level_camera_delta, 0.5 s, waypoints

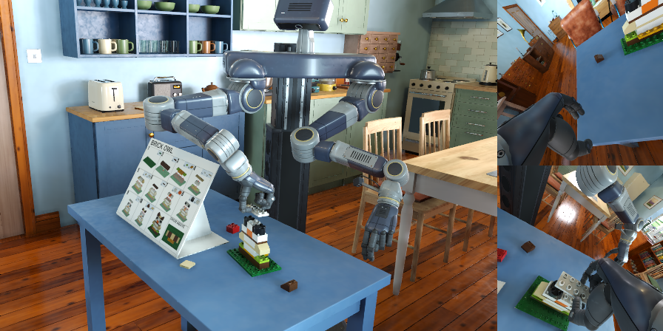R 37 489 1195, 0 100 -1, 90 0 43, 16, tips 18 25 107, 18 67 108, 6 45 62, -10 42 56, -22 42 51. L 368 584 1164, 1 100 0, 53 0 85, 47, tips 15 -16 124, 24 -77 125, 6 -77 125, -10 -40 66, -21 -39 60. Base. Camera 641, 1 28 96, 100 -3 0

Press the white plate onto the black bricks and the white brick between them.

R497511502501494501485t500511495i502489495m500499501r500500501l500500500 L500500500500500500501t500500500i500500500m500500500r500500500l500500500 B500500500
